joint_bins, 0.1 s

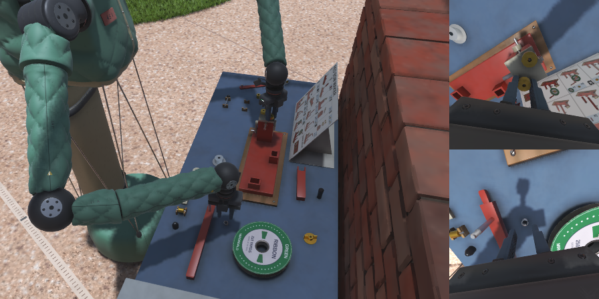R joints 23 54 -47 105 53 -83 129, 639 -381 61, 0 0 -100, 100 -1 0, 32. L joints 91 28 -122 99 85 -58 -150, 736 73 170, 0 0 -100, 68 74 0, 23. Torso joints 870. Base. Camera 801 -1126 1131, -15 70 -70, 98 22 0

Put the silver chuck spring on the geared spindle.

128 128 128 128 128 128 128 73 128 128 128 128 128 128 123 44 128 128 128 128
